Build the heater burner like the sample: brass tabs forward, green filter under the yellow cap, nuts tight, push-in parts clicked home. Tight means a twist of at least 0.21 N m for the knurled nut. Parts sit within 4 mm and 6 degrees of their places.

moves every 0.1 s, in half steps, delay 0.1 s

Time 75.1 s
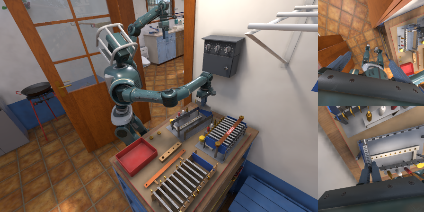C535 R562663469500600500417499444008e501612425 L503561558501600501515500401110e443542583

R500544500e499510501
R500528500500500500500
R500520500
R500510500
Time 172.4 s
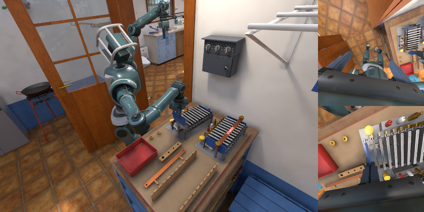C535 R515658437500600500583500556002e462617386 L503561558501600501515500401110e443543583

R501562499
R500552500
R500540500
R500528500
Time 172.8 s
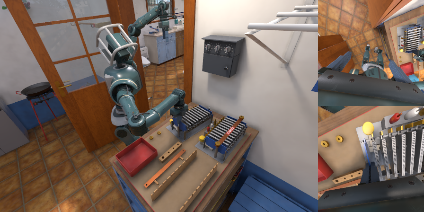C535 R515669437500600499583500556002e460619385 L503561558501600500515500401110e443543583

R500520500
hold
R501502501
hold
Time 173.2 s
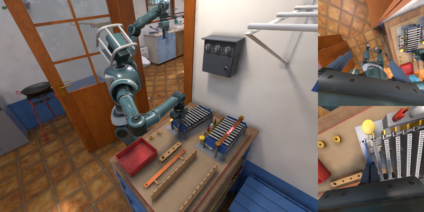C535 R515672437500600499583500556002e460619385 L503561557501600501515500401110e443543583

hold
R501500501500500500510
hold
hold
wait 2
